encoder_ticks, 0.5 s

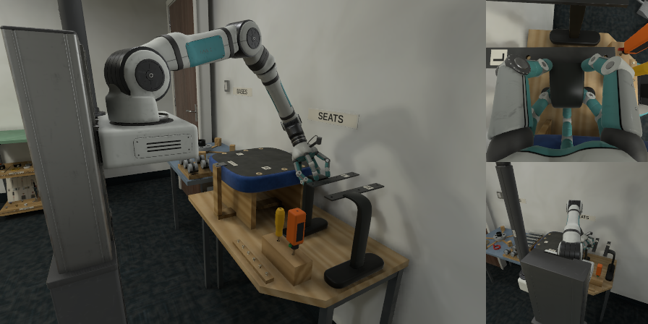R joints -17 66 74 -44 60 -82, 671 36 245, 3 -62 -79, -62 60 -50, 69, tips 0 -50 146, 47 -15 146, 12 16 146, -33 46 146, -19 -7 146. Torso joints 830. Base. Camera -23 -681 608, 45 84 -30, 88 -47 1
1849,2796,2888,1553,2731,1110,69,0,-50,146,47,-15,146,12,16,146,-33,46,146,-19,-7,146,830,0,0,2048

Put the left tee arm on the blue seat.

1848,2761,2908,1559,2742,1100,54,0,-44,145,36,-12,144,7,10,142,-26,36,145,-9,-2,142,830,0,0,2048
